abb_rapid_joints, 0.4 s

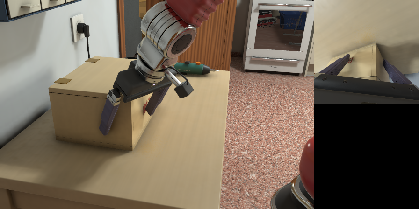R joints -56 30 112 -54 28 91, 447 444 63, 50 7 -86, -18 98 -3, 128. Camera -163 745 421, 77 -48 -43, -53 -85 0
MoveAbsJ [-55.7,29.6,111.5,-53.6,27.9,91.0], vmax, fine, tool0;
g_MoveTo 128.0;

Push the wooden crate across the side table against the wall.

MoveAbsJ [-49.5,34.9,101.8,-46.9,27.6,78.1], vmax, fine, tool0;
